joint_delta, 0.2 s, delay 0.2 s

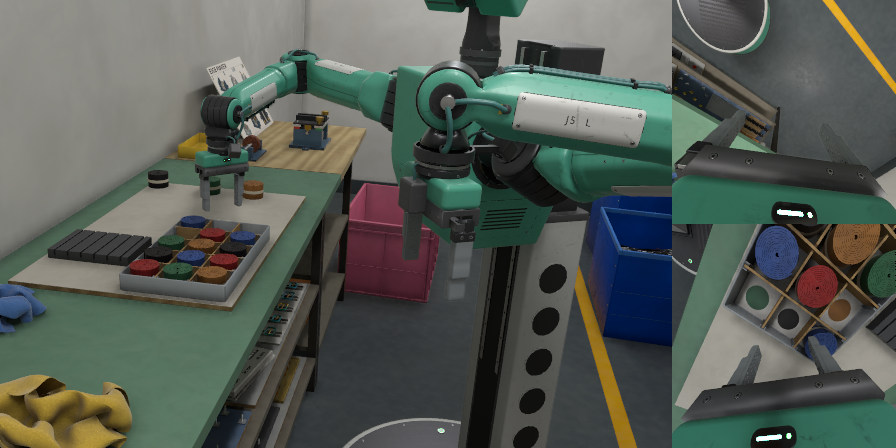R joints 101 71 -108 122 -91 82 -58, 469 -352 93, 0 1 -100, 95 31 0, 70. L joints 31 108 -16 126 113 -94 30, 356 466 268, 0 0 -100, 0 100 0, 110. Torso joints 572. Base. Camera 726 1153 594, -32 -89 -34, -95 32 5

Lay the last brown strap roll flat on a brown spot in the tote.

R497645514507485532368500 L498499501500499500500500 B500500500
